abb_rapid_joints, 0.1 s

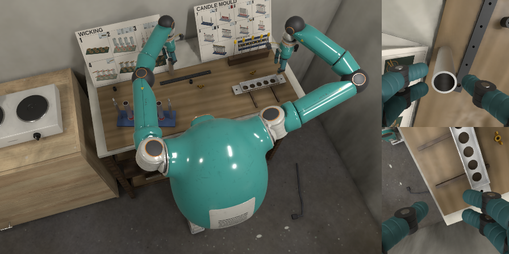R joints 84 111 -49 117 -63 100 -126, 329 -400 1123, 1 1 -100, 94 -34 1, 35, tips 0 -27 146, 12 26 147, -12 25 147. L joints 105 20 -71 36 -90 94 -129, 616 39 995, 0 0 -100, -97 -23 0, 34, tips 0 26 145, 12 -26 146, -12 -26 147. Torso joints 469. Base. Camera -417 200 2193, 46 -11 -88, -27 -96 -2
T_ROB_R: MoveAbsJ [83.7,110.6,-49.2,117.2,-63.3,100.1,-126.3], vmax, fine, tool0;
T_ROB_R: g_MoveTo 35.0;
T_ROB_R: Set_thumb [0.0,-26.5,145.5];
T_ROB_R: Set_index [11.5,26.1,147.0];
T_ROB_R: Set_middle [-11.5,25.1,146.8];
T_ROB_L: MoveAbsJ [105.4,20.3,-71.3,36.2,-89.6,94.1,-128.7], vmax, fine, tool0;
T_ROB_L: g_MoveTo 34.4;
T_ROB_L: Set_thumb [0.0,25.9,145.0];
T_ROB_L: Set_index [11.5,-25.6,146.3];
T_ROB_L: Set_middle [-11.5,-25.5,146.6];
Set_torso [468.6];
Set_base [0.0,0.0,0.0];

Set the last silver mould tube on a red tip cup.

T_ROB_R: g_MoveTo 35.1;
T_ROB_R: Set_thumb [0.0,-26.6,145.5];
T_ROB_R: Set_index [11.5,25.8,147.0];
T_ROB_R: Set_middle [-11.5,24.7,146.1];
T_ROB_L: MoveAbsJ [104.5,20.3,-71.6,36.9,-89.8,93.2,-128.4], vmax, fine, tool0;
T_ROB_L: g_MoveTo 34.3;
T_ROB_L: Set_thumb [0.0,25.3,145.0];
T_ROB_L: Set_index [11.5,-25.7,146.2];
T_ROB_L: Set_middle [-11.5,-25.7,146.5];
Set_base [-0.1,-0.2,0.0];
